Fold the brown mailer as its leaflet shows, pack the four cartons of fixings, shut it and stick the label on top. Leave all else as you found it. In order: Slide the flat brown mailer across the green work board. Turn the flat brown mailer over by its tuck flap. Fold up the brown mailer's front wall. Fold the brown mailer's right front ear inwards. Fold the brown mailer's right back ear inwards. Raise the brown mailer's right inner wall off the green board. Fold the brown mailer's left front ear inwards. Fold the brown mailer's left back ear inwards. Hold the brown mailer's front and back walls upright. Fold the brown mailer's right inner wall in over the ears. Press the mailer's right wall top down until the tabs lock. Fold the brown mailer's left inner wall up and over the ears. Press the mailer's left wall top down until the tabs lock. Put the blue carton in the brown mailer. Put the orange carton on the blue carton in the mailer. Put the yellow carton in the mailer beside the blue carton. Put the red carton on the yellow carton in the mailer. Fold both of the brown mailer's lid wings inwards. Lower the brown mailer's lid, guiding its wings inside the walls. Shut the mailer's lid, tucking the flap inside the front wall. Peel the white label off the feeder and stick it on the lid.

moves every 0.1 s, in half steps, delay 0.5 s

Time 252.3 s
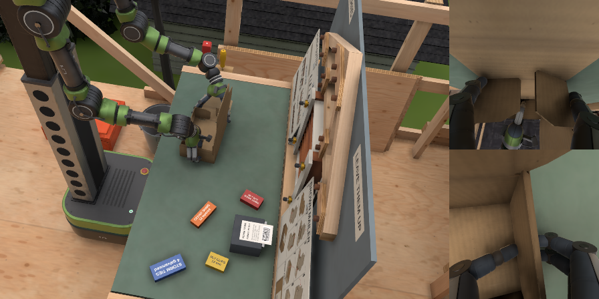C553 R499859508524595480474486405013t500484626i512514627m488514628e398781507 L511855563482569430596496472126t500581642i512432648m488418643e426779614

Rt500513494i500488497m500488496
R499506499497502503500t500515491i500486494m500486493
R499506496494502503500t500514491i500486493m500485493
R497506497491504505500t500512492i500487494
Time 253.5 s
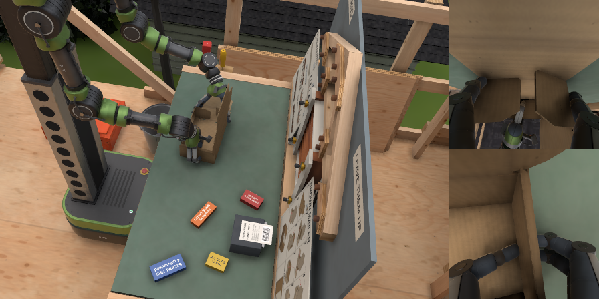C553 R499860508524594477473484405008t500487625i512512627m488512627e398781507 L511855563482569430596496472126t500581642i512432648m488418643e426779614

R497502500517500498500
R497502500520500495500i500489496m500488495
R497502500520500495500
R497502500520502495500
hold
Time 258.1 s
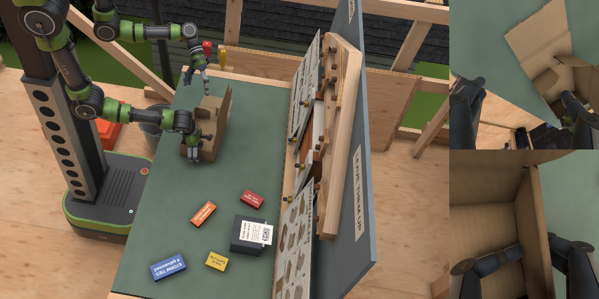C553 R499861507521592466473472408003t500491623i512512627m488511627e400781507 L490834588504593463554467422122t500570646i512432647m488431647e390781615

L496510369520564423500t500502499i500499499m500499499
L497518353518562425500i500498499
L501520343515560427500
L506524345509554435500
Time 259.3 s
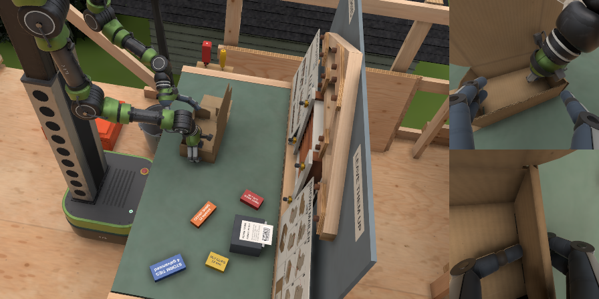C553 R499861507521592466473472408003t500491623i512512627m488511627e400781507 L486834535569552450437510423120t500569645i512433647m488432647e393781625

hold
hold
hold
hold
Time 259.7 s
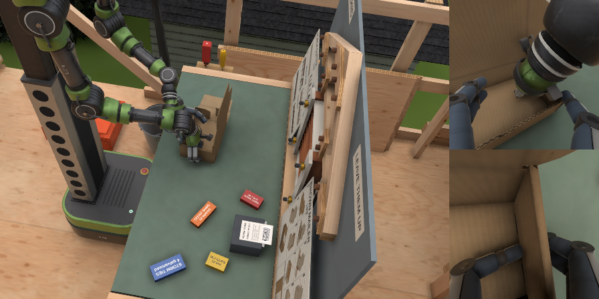C553 R499861507521592466473472408003t500491623i512512627m488511627e400781507 L491838526567550445434505425120t500569645i512432647m488432647e400782619

L499500501
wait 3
L510506496496500504500
L517516492490500509500
L519526494484498515500
L511534498484500515500
L505534503488500511500
L504532504
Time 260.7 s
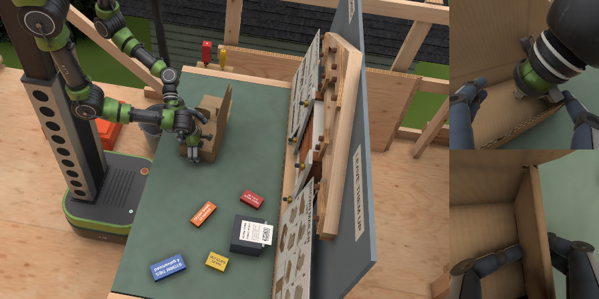C553 R499861507521592466473472408003t500491623i512512627m488511627e400781507 L492838527566550444434504425120t500569645i512432647m488432647e400782619

L503536506t500498501
L500540506
L500542506t500494502
L497544505t500492503
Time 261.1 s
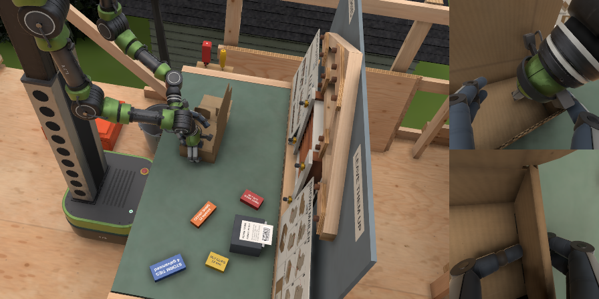C553 R499861507521592466473472408003t500491623i512512627m488511627e400781507 L494842526563550440434493425121t500570645i512432647m488432647e405782616

Lt500490504
L494536503t500488504
Lt500486505
Lt500485505
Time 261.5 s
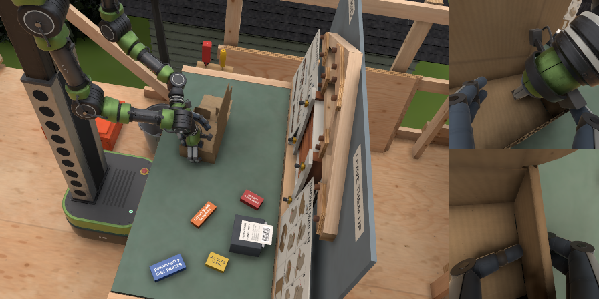C553 R499861507521591466473471408003t500491623i512512627m488511627e400781507 L495844526561548437435486426126t500575643i512432647m488432647e407782614

Lt500484505
Lt500485506i500497500m500498500
L493520498t500485506
L492506497t500485506i500498500
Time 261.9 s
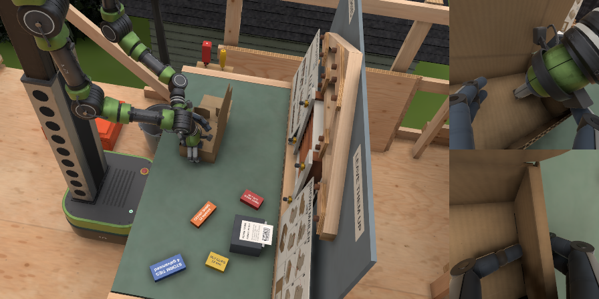C553 R499861507521591466474471408004t500491624i512512627m488511627e400781507 L495845527560547436435483426126t500575643i512432647m488432647e408782614

L492490494t500485506
Rt500510494i500488496m500489496 L493478493516498491500t500488505i500498500m500498500
L496470493519498488500t500491504
L496468496521498484500t500496502i500499500
L487470501522500480500t500507498
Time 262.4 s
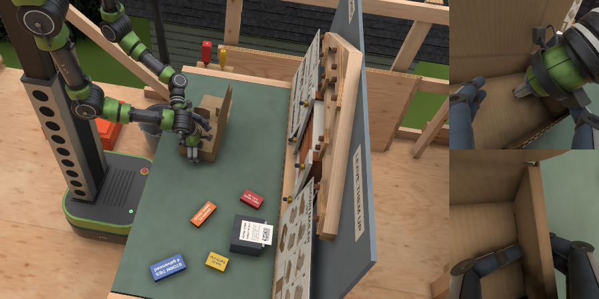C553 R499861507521591466473471408004t500491624i512512627m488511627e400781507 L495845526560548436434484426125t500572645i512430646m488430646e407782615

L474470507525500477500t500511496
L461468516525500477500t500511496
L455460527522500480500
L452452543515500487500
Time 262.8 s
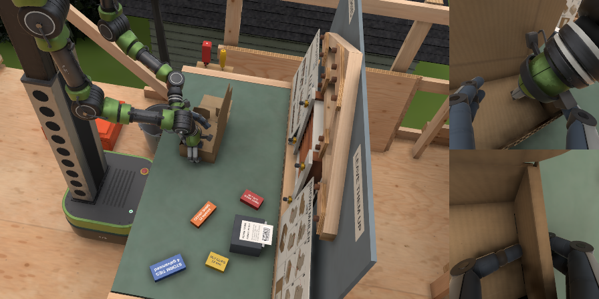C553 R499861507521592466474472408003t500491624i512511628m488511627e400781507 L494840525564550442434496425117t500561650i512428646m488428646e404782617

L459444553
L474458542
L487478522
L497494505
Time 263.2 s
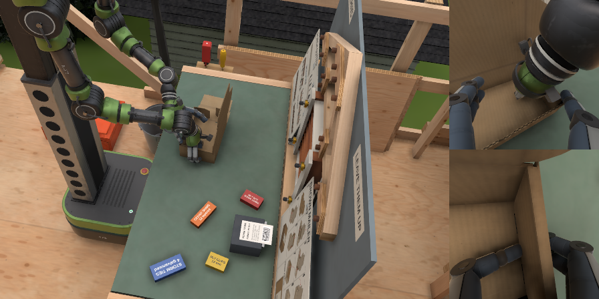C553 R499861507521592466473472408003t500490624i512511628m488511627e400781507 L488835528569550448435513425126t500572646i512428646m488428646e397781622

hold
hold
hold
Li500499500
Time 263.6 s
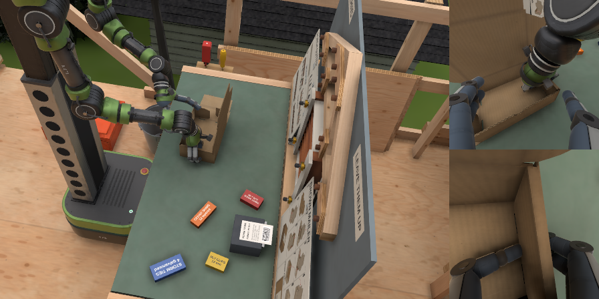C553 R499861507521591466473471408003t500490624i512511628m488511628e400781507 L483827535571549450435517426126t500573646i512428646m488428646e389780629

Lt500502499m500499500
Li500498500m500498500
hold
Lt500501500
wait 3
L506494524500492508500t500491500i500509500m500509500
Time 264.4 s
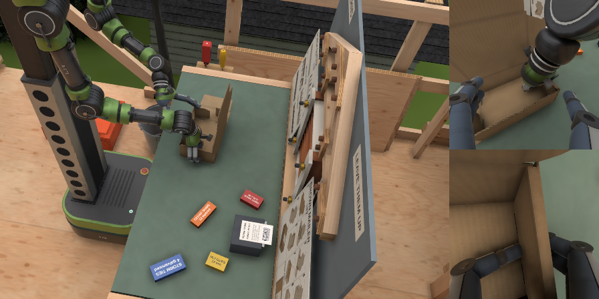C553 R499861507521592466473472408003t500490624i512511628m488511628e400781507 L483827535571549450435517426126t500575645i512426646m488426646e389780629

L516488550500484518500t500487500i500513500m500513500
L532484587501472534500t500488500i500512500m500512500
L548486610499462544500t500489500i500511500m500511500
L565494624499456550500t500499500i500501500m500501500
L580504622499456550500t500495501i500504501m500504501
L596516613500458548500t500496500i500504500m500505500
L606528604499458547500t500496500i500504500m500504500
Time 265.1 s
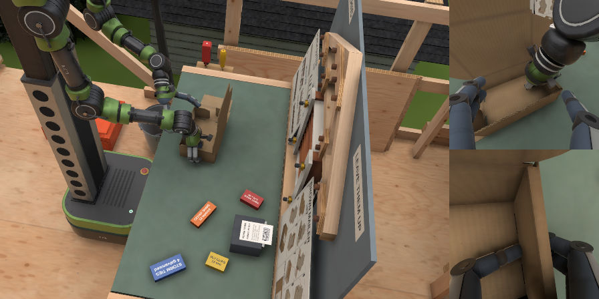C553 R499861507521592466473472408003t500490624i512511628m488511628e400781507 L485826540570554454439513422113t500566646i512436647m488436647e386779628

L615538596498460542500t500497499i500503499m500503499
L618546587498462540500t500498500i500501500m500501500
L609554574498468534500t500493500i500505500m500505500
L593562559497474527500t500499500i500501500m500501500
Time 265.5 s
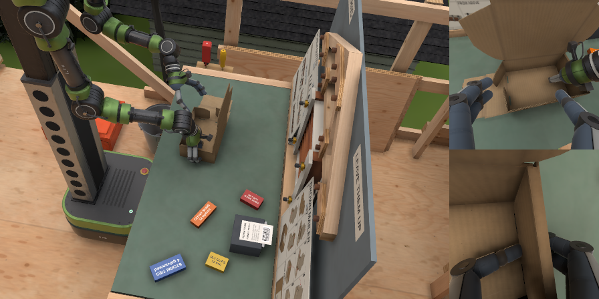C553 R499861507521592466473472408003t500490624i512511628m488511628e400781507 L498826564559575471461495408099t500558646i512442647m488442647e390781621

L566576540499482517500
L538586525500490508500t500503500
L516580512
Rt500511493 L500564503503502497500i500499500m500499500
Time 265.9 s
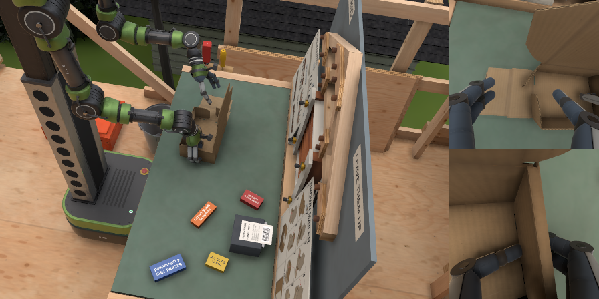C553 R499861507521592466473472408003t500490624i512511628m488511628e400781507 L516833578546586480482487402093t500555646i512445647m488445647e410782616

L481536490507516483500
L463514477510530469500
L451500458510536467500
L451498439510530472500
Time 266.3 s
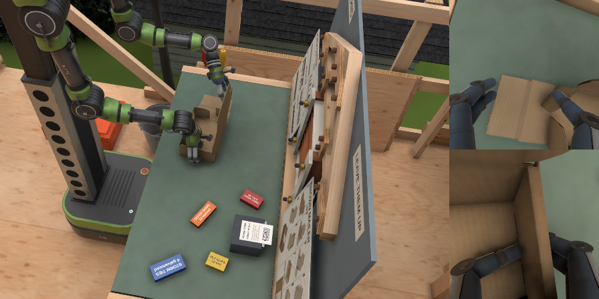C553 R499861507521592466474472408003t500491624i512511628m488511628e400781507 L527847585539591483493485401091t500554646i512447647m488447647e423780615

L466500423508520482500
L484502413505512490500
L509504411503506495500
L527504417502504496500
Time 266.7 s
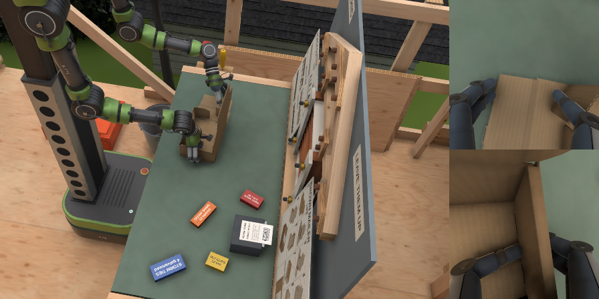C553 R499861507521592466473472408003t500491624i512511628m488511628e400781507 L522853582548586482478492403092t500555646i512446647m488446647e417781615

L526502442t500501499
L514500474
L494498505
Rt500508495i500491497m500492498 L482494527499498501500
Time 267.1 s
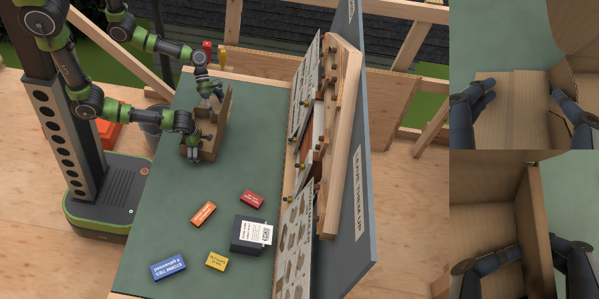C553 R499861507521592466473471408003t500491624i512511628m488511628e400781507 L518853570553582480469497405091t500554646i512446647m488446647e415781614

R497504500t500503498i500497499m500497499 L475478547t500501500
R500502500500500500500t500499500i500501500m500501500 L476460557497498503500
R500500500t500498500i500502500m500502500 L481440557
Rt500497500i500503500m500503500 L490426552500498503500
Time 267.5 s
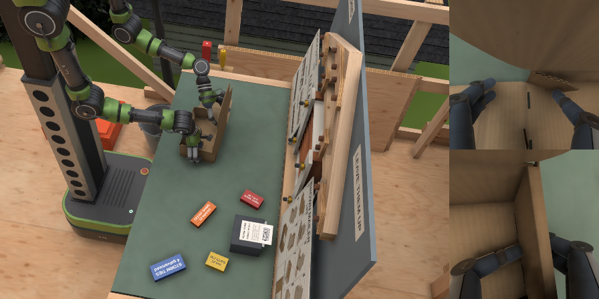C553 R499861507521592466473472408003t500491624i512511628m488511628e400781507 L522854561554582480468499405092t500555645i512446647m488446647e419781612

R500498503506498500500t500496501i500503500m500503500 L496416544501498507500
R501496507508498500500t500484504i500514501m500514501 L499412541501498513500t500495501i500504500m500504500
R502494509513498499500t500478506i500517502m500517502 L502412541500498521500t500487497i500512497m500512497
R504494510514498501500t500483504m500515502 L503418545503498530500t500487497
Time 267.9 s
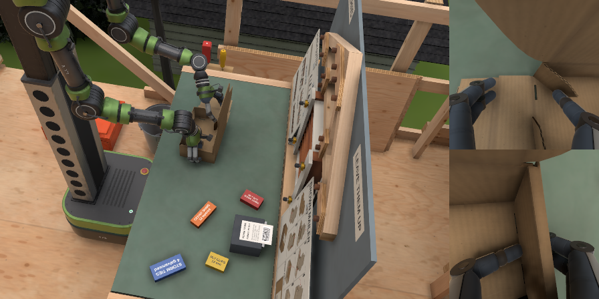C553 R499861507521592466473472408006t500489624i512513628m488512628e400781507 L518848569553582480469497405093t500556645i512446647m488446647e412782615

R502496509514498501500t500486503m500509501 L503438551504498537500t500487492i500513491m500513491
R502498511514496501500t500488503 L501466555505500544500t500486486i500514486m500514486
R502498511514496501500t500490503 L501504555503500545500t500488488i500512488m500512488
R502496511514498501500t500492502 L501536552502498544500t500489491i500510492m500510492
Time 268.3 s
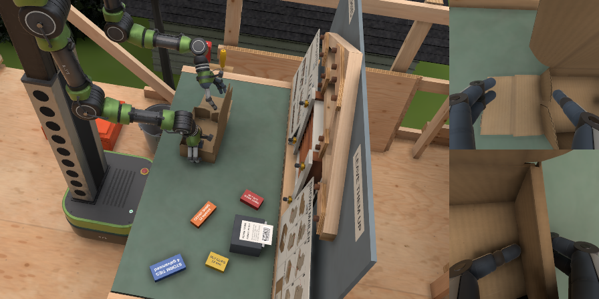C553 R500861508521593469474474407021t500482625i512520629m488519629e400781507 L518835576549585480470495405089t500554645i512448647m488448647e411782615

R501496510514498501500t500494502 L502564547501498537500t500495498i500504498m500504498
R502496509511498501500t500497501 L501578540500498533500t500496498i500503498m500503498
R501500507508498500500t500502500 L500586533500500527500t500496500i500504500m500504500
R500506503t500505499 L497588527502500523500t500498499i500502499m500502499
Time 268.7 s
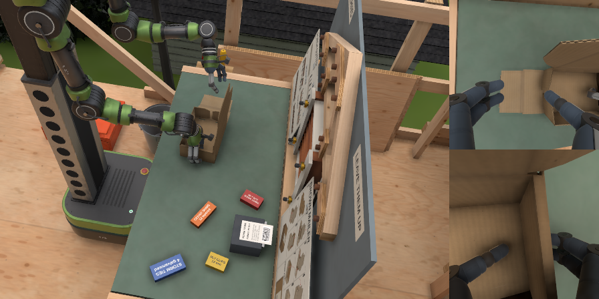C553 R500860510522595478476483404047t500467628i512531630m488531630e401781507 L518826585529594482472490405052t500536635i512466636m488466636e422780616

R497512500t500505499 L497586521502500517500t500496498i500503499m500503499
R497516500t500504499 L498580515501498513500t500499500i500501500m500501500
R497516500t500503500 L498572510501498507500t500497499i500502500m500502500
R496518498 L497564503501500504500t500499501
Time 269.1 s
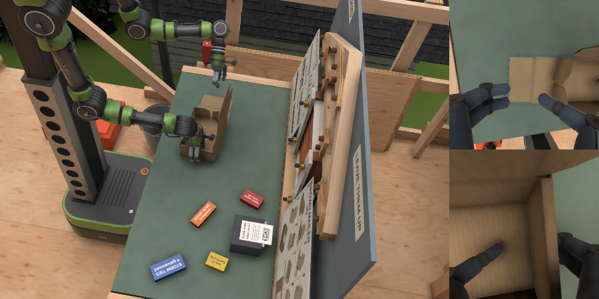C553 R501860512521597485477490403053t500461631i512531630m488531630e402781506 L518837593507598482476484404038t500528630i512473631m488473631e433778617

Rt500502501 L499550499t500498500
Rm500499501 L499538496t500501500i500500501m500500501
Rt500501502 L500522497t500501500i500501500m500501500
hold
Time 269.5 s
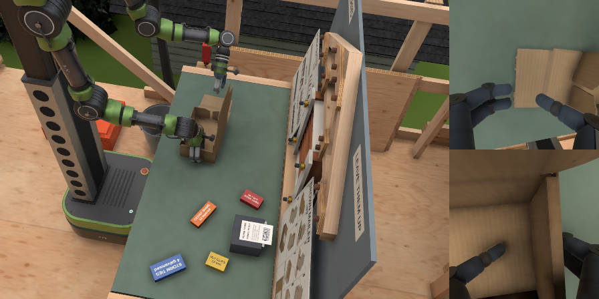C553 R501861512522597487478492403049t500466628i512533630m488532630e403781506 L518853597497598482478482404032t500525629i512475630m488475630e442774618

R495516494t500501503m500498500 Lt500500501
Ri500498501
R495516494496500501500i500497500
Rt500501503i500497500
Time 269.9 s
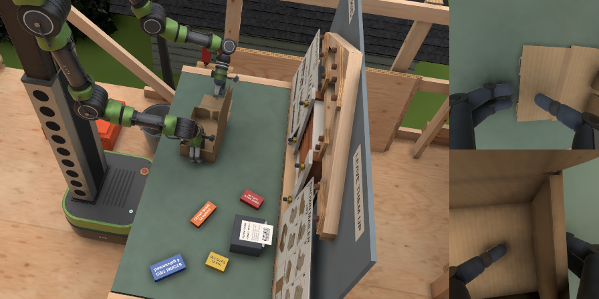C553 R501861513522597488478493403049t500467628i512533630m488533631e403781506 L517861597495598483478482404031t500524629i512476631m488476631e446772619

Rm500497499
Ri500497500 L500498497
Rt500501503i500496500 L502498496
hold
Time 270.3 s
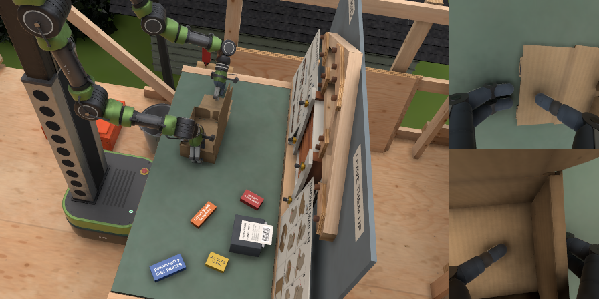C553 R501861513522597488478493403049t500467629i512533631m488533631e403781506 L517861597496598483478482404030t500524630i512477630m488477630e446772619

hold
Ri500496499m500497499
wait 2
L500502497
Rm500497499 L500506494
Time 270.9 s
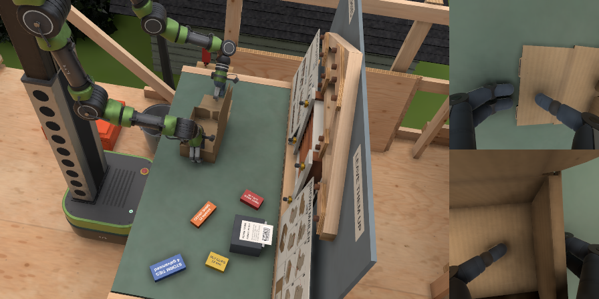C553 R501861513522597489478494403049t500467629i512533631m488533631e403781506 L518861596496598483478482404030t500524630i512477630m488477630e446772618

L498506489497500500500
Rm500496499 L497502484496500501500
Rt500502503i500496498 L495502480493500501500
L495500480490500504500i500499501m500499501
L495498486483500505500
Rm500496498 L496496490478500506500
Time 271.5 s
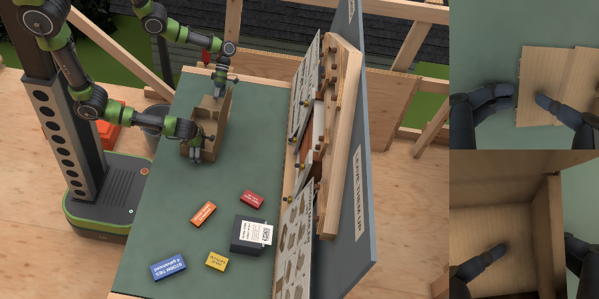C553 R501861513522597489478494403049t500467629i512533631m488533631e403781506 L518862596496598482478482404030t500524630i512477630m488477630e447772618

L496498493481500503500
Ri500495498m500496498 L496500493489500502500i500502501m500502501
L496500490493500501500i500503501m500503501
L495496488i500504500
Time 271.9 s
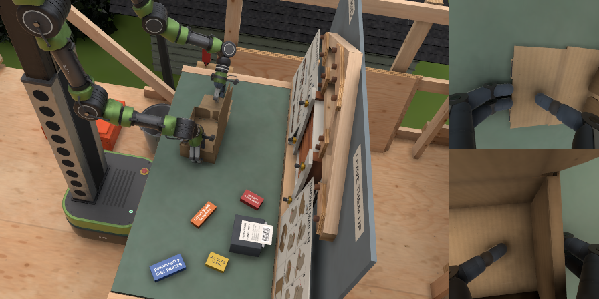C553 R501861513522597489478494403048t500467630i512533631m488532631e403781506 L517861593495597477478476405032t500524630i512475630m488476630e448771619

Rt500501502 L495492488494500503500m500505500
L495488488494500503500i500506499m500506499
Ri500494498 L496482487494500500500i500507498m500507498
Rt500500502m500495498 L495476486i500508497m500508497
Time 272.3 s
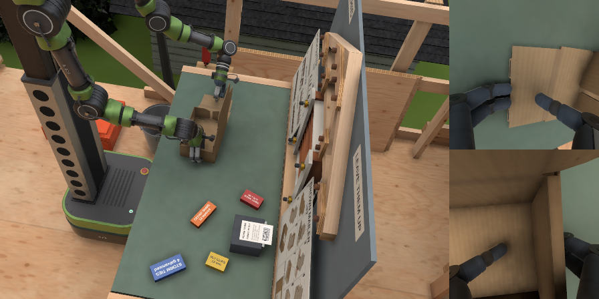C553 R501861513522597489478494403048t500467630i512533631m488533631e403781506 L517860593493595469479469407033t500524630i512474631m488474631e450770620

L492470483497498494500i500509497m500509497
Rm500494498 L490466477496496493500i500509497m500509497
Ri500493498 L489464472493496490500i500509497m500509497
Rt500499503 L488464465491496487500i500509496m500510497
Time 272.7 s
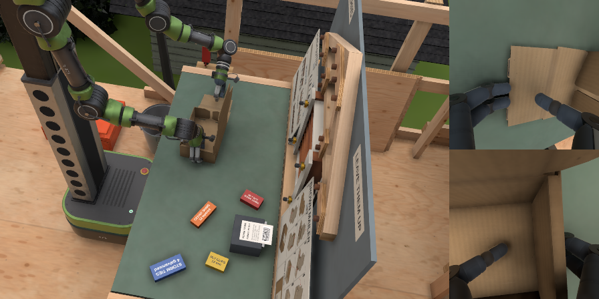C553 R502861512522597489478494403048t500468629i512533631m488533631e403781506 L517858592493594467479466408034t500524630i512473633m488473633e450770620

Ri500492498 L485468460486496488500i500509496
Rt500498503m500493498 L486470454482494492500i500508497m500509499
L486476454478494493500
Ri500492498 L485480457476494494500i500498501m500505501
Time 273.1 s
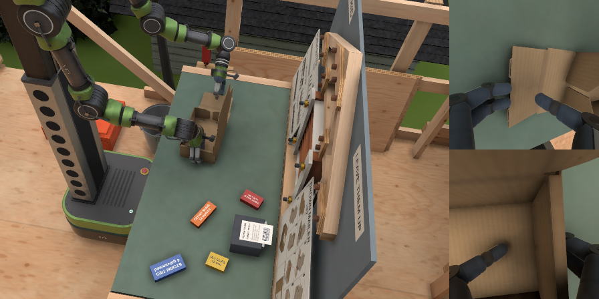C553 R502861512522597489478494403048t500468629i512533631m488533631e403781506 L517852591498594466479466408033t500524630i512475632m488474631e442774619

L488486465480496496500i500495502m500501502
L491486478486498499500i500494503m500498504
Rm500494498 L497480494490500501500i500496502m500495505
L502478514493500501500m500493505
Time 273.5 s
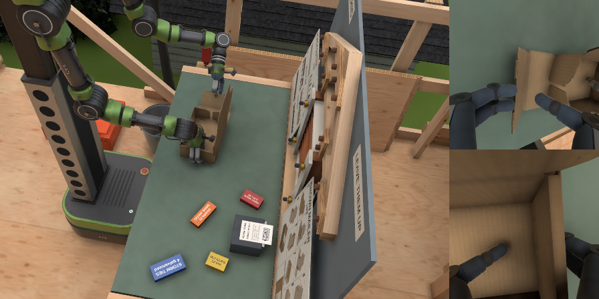C553 R502861512522597489478494403048t500467629i512533631m488532631e403781506 L515845584505590456480458412023t500524630i512483628m488484626e435777618

L508490541i500499500m500493504
L512506562m500495501
L511510552m500498499
L507506529
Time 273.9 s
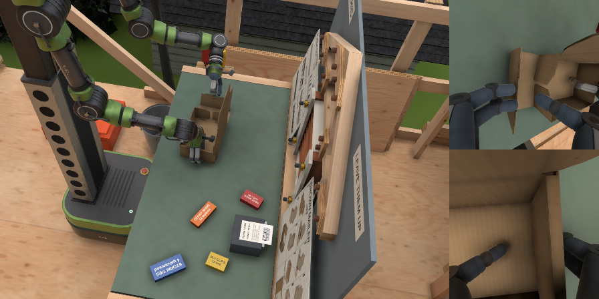C553 R502861512522597489478494403048t500467629i512532631m488532631e403781506 L514842581506586449480451415027t500524630i512478631m488483630e432778618

L502502509
hold
hold
hold
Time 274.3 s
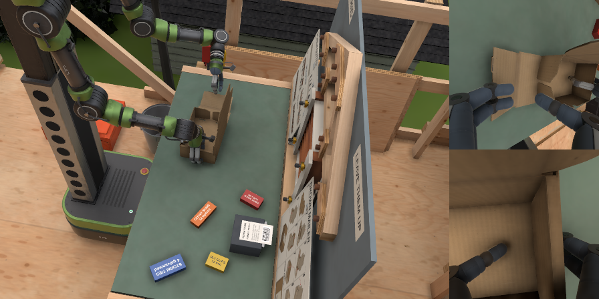C553 R502861512522597489478494403048t500467629i512532631m488532631e403781506 L516843589506585448480450416030t500524630i512477631m488477631e435777621

hold
L499500501
hold
hold
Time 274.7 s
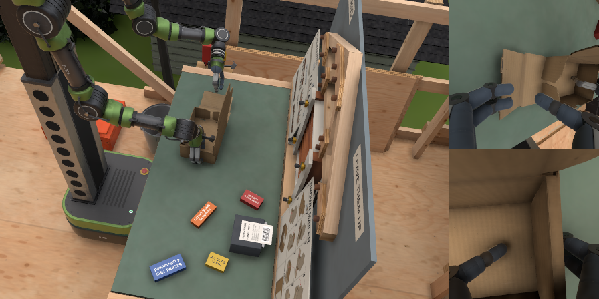C553 R502861512522597489478494403048t500467629i512532631m488532631e403781506 L516843590506585448480450416030t500524630i512477631m488477631e436776621

L507534526498502504500
L514566549498504507500
L515578543499506511500
L506570516505506512500
L497552484511506509500
L489534464515504505500
L484520450523502498500
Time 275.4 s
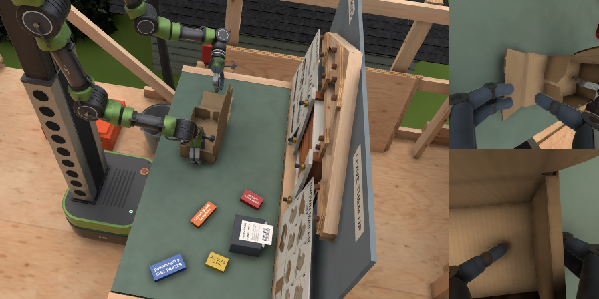C553 R501861512523597489478494403048t500467630i512532631m488532631e403781506 L517848593504585447481449416030t500524630i512477631m488477631e441774623

L483512440527498492500
L484504434528496486500
L484498431522496483500
L486494443511496488500
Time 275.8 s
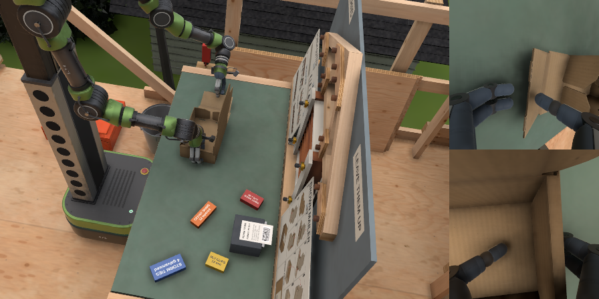C553 R502861512522597489478494403048t500467629i512532631m488532631e403781506 L517858592497588452481453414030t500524630i512477631m488477631e453768624

L490494458497498494500
Rm500495498 L493482471490500501500
L496466477489500502500
L494452476491500502500
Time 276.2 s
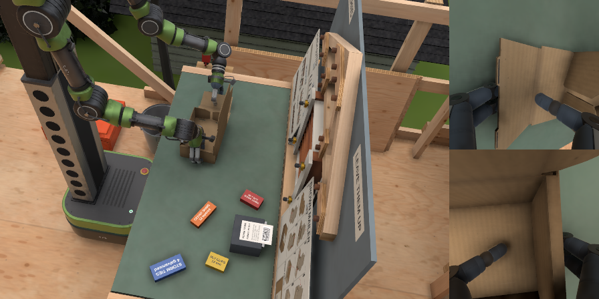C553 R502861512522597489478494403048t500467630i512532631m488532631e403781506 L515859581505594466479468408030t500524630i512477631m488477631e439775617

L493444471493500501500i500503499
L491442463493500501500m500503499
L490444456493500501500i500504499
Rt500498503 L488452451491500502500
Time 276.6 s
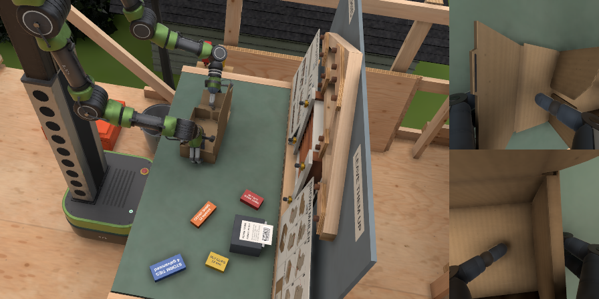C553 R502861512522597489478494403048t500467629i512532631m488532631e403781506 L514855577506593463480465409032t500524630i512475631m488475631e435777615

L487460450490502504500m500503500
L489470448490500504500m500503500
L487476450491500502500
L490484453493500501500i500499500
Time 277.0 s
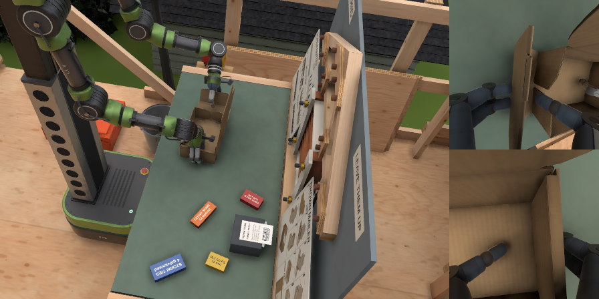C553 R502861512522597489478494403048t500467630i512532631m488532631e403781506 L513847572506592460480462410031t500524630i512476631m488476631e431778615

L491488460493500501500m500503499
L500492503493498495500
Ri500493497 L513490556491494490500
L523472595490490482500m500502499
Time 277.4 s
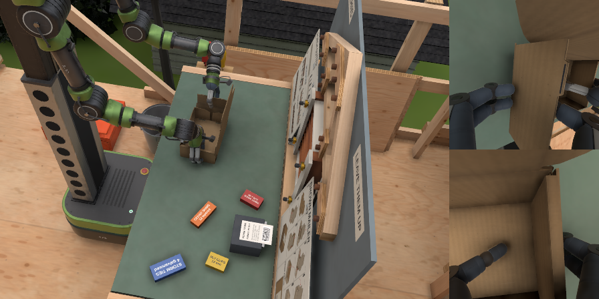C553 R502861512522597489478494403048t500467630i512532631m488532630e403781506 L511841563504589455480457412030t500524630i512479630m488477631e429779613

L531448606488488478500
L534436609488488481500
Rt500499503 L535440611488490484500m500499500
L528460585491492490500
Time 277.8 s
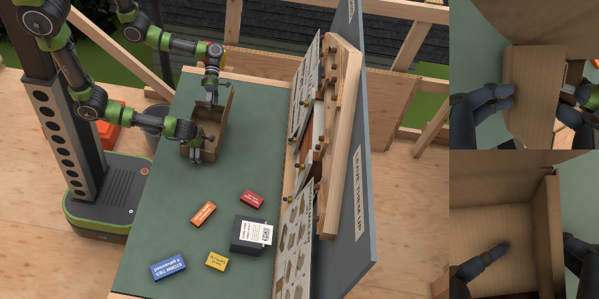C553 R502861512522597489478495403048t500467629i512532630m488532630e403781506 L511838564508587451480453414029t500524630i512477630m488478631e427779614

L516480548m500498501
Ri500493498m500495499
hold
hold
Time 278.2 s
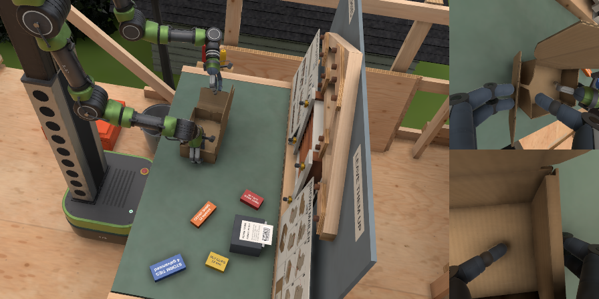C553 R502861512522597489478495403048t500467629i512532630m488532630e403781506 L516829580520582446481450416029t500524630i512477630m488479630e424780618

L503526521493500504500
L506556540486500505500
L505578541481502506500
L499588525483502508500
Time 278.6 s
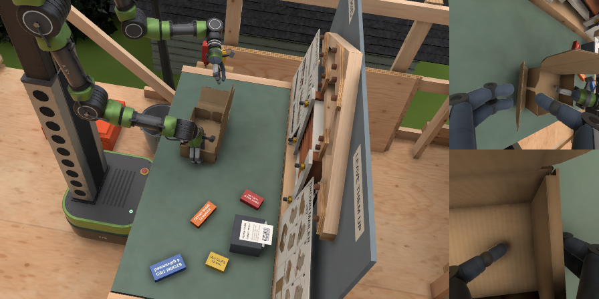C553 R502861512522597490478495403048t500467630i512532630m488532631e403781506 L518827586523580445481448417030t500524630i512477630m488477631e425780619

L492590497485502508500
Ri500494498 L486584472490502507500
L482546444490502504500
L480504427490500504500
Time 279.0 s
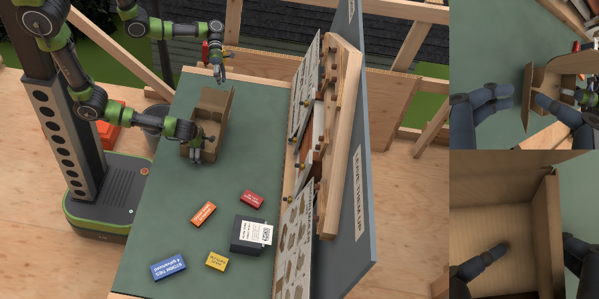C553 R502861512522597489478494403048t500467630i512532630m488532631e403781506 L519834591521577440482442420030t500524630i512477630m488477631e430778622

L482474423491500502500
L481466425493500501500
L483470430
L484478434
